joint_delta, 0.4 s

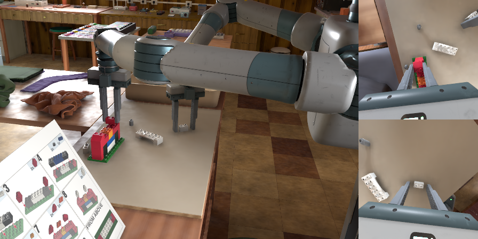R joints 102 35 -119 116 -91 65 132, 529 -168 30, 0 1 -100, -80 -60 0, 58. L joints 92 2 -96 53 95 -86 -35, 742 -16 97, 0 0 -100, -100 -8 0, 30. Torso joints 631. Base. Camera 254 974 580, 23 -89 -41, -96 -26 3

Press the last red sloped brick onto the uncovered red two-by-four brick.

L511509506524503490509470 B500500500
